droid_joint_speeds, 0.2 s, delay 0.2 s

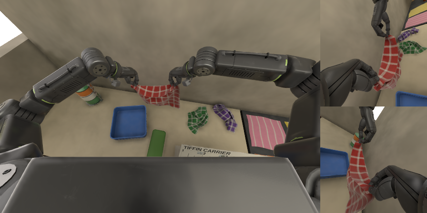R joints 90 47 -97 119 67 -52 34, 482 -71 1176, 0 -1 -100, 70 71 -1, 0, tips 14 38 102, 19 47 104, 6 46 103, -8 36 47, -18 35 43. L joints 54 52 -54 120 65 -69 14, 483 133 1175, 0 0 -100, -71 71 0, 0, tips 15 -46 99, 20 -45 104, 4 -45 103, -9 -36 47, -18 -35 43. Torso joints 930. Base. Head 0 60. Camera 123 0 1583, 50 0 -87, 0 -100 0

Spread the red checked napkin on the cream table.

[0.00, 0.00, 0.00, -0.02, 0.01, 0.01, -0.02, 1.00, 0.000, 0.000, 0.000, 0.000, 0.000, 0.000, 0.000, 0.000, 0.000, 0.000, 0.000, 0.000, 0.000, 0.000, 0.000, 0.00, -0.01, 0.00, -0.02, 0.00, 0.00, -0.01, 1.00, 0.000, 0.000, 0.000, 0.000, 0.000, 0.000, 0.000, 0.000, 0.000, 0.000, 0.000, 0.000, 0.000, 0.000, 0.000, 0.000, -0.045, 0.070, 0.42, 0.00, 0.00]
